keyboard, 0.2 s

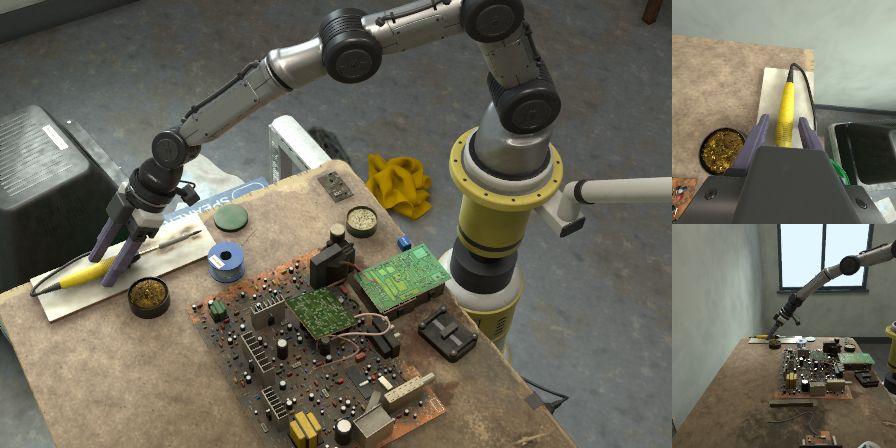R -326 1150 867, -52 80 -31, -51 0 86, 43. Camera 1177, 2 77 64, 100 -3 0

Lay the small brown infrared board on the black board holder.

> d6 r19 w3
